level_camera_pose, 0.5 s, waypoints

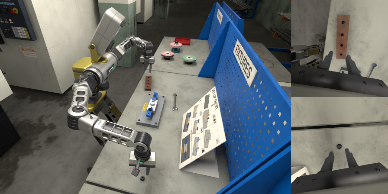R -2 732 431, 0 100 0, -100 0 7, 36. L 24 651 1277, 0 100 0, 97 0 -24, 42. Base. Camera 797, 1 59 81, 100 -2 0
R499683358500600500400500507036 L506663569500600500597500476042 B500500500

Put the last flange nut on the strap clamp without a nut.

R500695358501600500400501505036
